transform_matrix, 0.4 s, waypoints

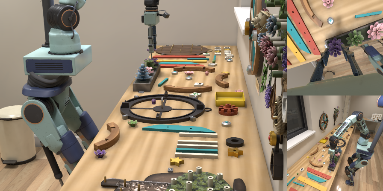R 345 445 936, 0 0 -100, -9 -100 0, 49. Base. Camera 647 -1826 1368, -15 95 -29, 99 15 -3
matrix: 0.996 -0.090 0.001 0.345 -0.090 -0.996 0.000 0.445 0.001 0.000 -1.000 0.936; gripper: 0.049
base: 0.000 0.000 0.000

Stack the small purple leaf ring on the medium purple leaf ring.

matrix: 0.996 -0.089 0.000 0.345 -0.089 -0.996 -0.001 0.445 0.000 0.001 -1.000 0.927; gripper: 0.047
